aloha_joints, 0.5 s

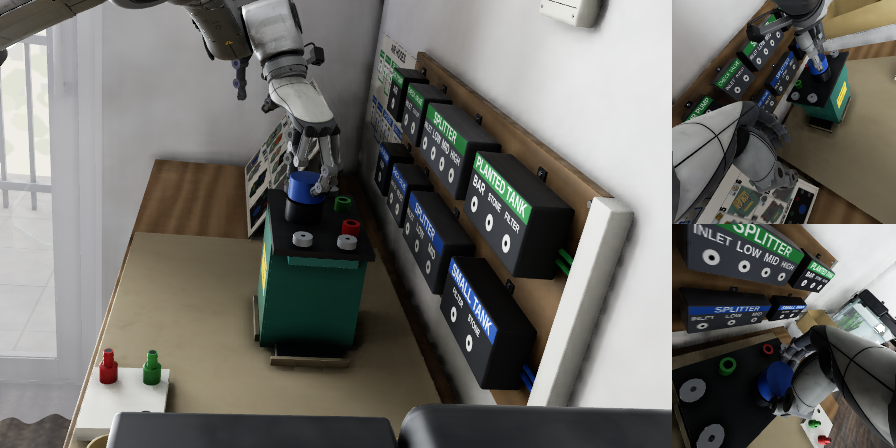R joints 123 27 -105 94 101 -92 140, 648 1 271, 0 -1 -100, 51 -86 1, 52, tips 13 16 134, 25 84 136, 7 84 136, -11 46 60. L joints 106 88 -87 124 102 -58 25, 571 271 315, -7 5 -100, -82 57 9, 44, tips 14 -21 134, 26 -81 136, 6 -80 135, -11 -44 71. Torso joints 656. Base. Camera 516 -941 623, 18 90 -40, 98 -13 14
[1.849, 1.543, -1.520, 2.169, 1.775, -1.011, 0.430, 0.42, 0.014, -0.021, 0.134, 0.026, -0.081, 0.136, 0.006, -0.080, 0.135, -0.011, -0.044, 0.071, 2.154, 0.466, -1.838, 1.633, 1.771, -1.601, 2.446, 0.50, 0.013, 0.016, 0.134, 0.025, 0.084, 0.136, 0.007, 0.084, 0.136, -0.011, 0.046, 0.060, 0.656, 0.000, 0.000, 0.000]

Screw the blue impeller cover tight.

[1.849, 1.542, -1.520, 2.167, 1.775, -1.011, 0.430, 0.42, 0.013, -0.020, 0.134, 0.026, -0.081, 0.136, 0.006, -0.080, 0.135, -0.011, -0.044, 0.071, 2.092, 0.726, -1.812, 1.947, 1.357, -1.196, 1.856, 0.57, 0.013, 0.013, 0.134, 0.026, 0.089, 0.136, 0.007, 0.088, 0.136, -0.011, 0.045, 0.063, 0.656, 0.000, 0.000, 0.000]
